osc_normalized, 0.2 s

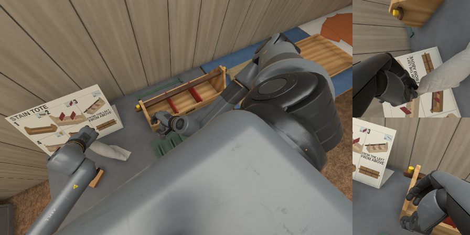R 375 -114 192, 15 39 -91, 98 -17 9, 33, tips 17 22 123, 26 72 125, 6 71 125, -13 40 66. L 488 181 239, 51 45 -73, -48 86 20, 0, tips 15 -43 123, 24 -50 125, 6 -49 124, -14 -43 56. Base. Head -36 64. Camera 99 -36 847, 35 -26 -90, -58 -81 0

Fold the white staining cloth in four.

[0.000, 0.000, 0.000, 0.000, 0.000, 0.000, 0.32, 0.000, 0.000, 0.000, 0.000, 0.000, 0.000, 0.000, 0.000, 0.000, 0.000, 0.000, 0.000, -0.019, -0.078, 0.187, 0.093, -0.185, 0.017, 0.99, 0.000, 0.000, 0.000, 0.000, 0.000, 0.000, 0.000, -0.007, 0.001, 0.000, 0.000, 0.000, 0.000, 0.000, 0.000, 0.000, 0.000]
